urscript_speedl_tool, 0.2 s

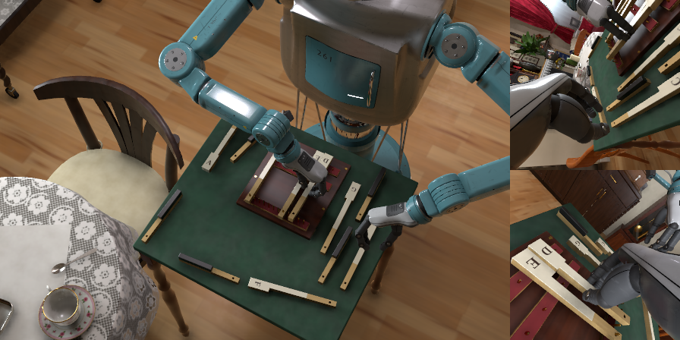R 70 1553 817, -4 100 -5, 87 1 -50, 8, tips 14 35 125, 20 58 126, 4 58 126. L 211 1491 635, -19 91 -36, 97 13 -19, 21, tips 15 -29 124, 21 -65 125, 4 -65 125. Base. Camera 2406, -4 87 49, 100 4 0

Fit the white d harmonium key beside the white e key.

speedl(in_tool([0.000, 0.000, 0.000, 0.00, 0.00, 0.00]), a=5) # right
rq_move(178) # right
set_thumb([0.008, -0.092, 0.007]) # right
set_index([-0.002, 0.053, 0.009]) # right
set_middle([-0.001, 0.039, 0.005]) # right
speedl(in_tool([0.000, 0.000, 0.000, 0.00, 0.00, 0.00]), a=5) # left
rq_move(197) # left
set_thumb([0.000, 0.000, 0.000]) # left
set_index([0.000, 0.000, 0.000]) # left
set_middle([0.000, 0.000, 0.000]) # left
set_base([0.000, 0.000, 0.00])
